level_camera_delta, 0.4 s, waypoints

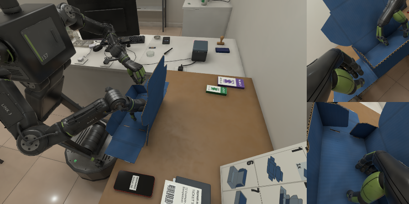R -97 592 483, -1 100 1, 77 0 64, 55, tips 17 12 124, 21 82 125, 4 83 125, -12 82 122, -28 85 109. L -118 552 695, 24 91 -33, -77 38 51, 5, tips 15 -37 124, 21 -57 126, 4 -57 125, -12 -58 121, -28 -60 110. Base. Camera 609, -4 72 69, 100 6 0

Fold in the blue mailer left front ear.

R494518500498500506507t499499501i500498500m501515503r500500500l500500500 L459501498503521471500t500500500i500500499r500499500l500500500 B500500500
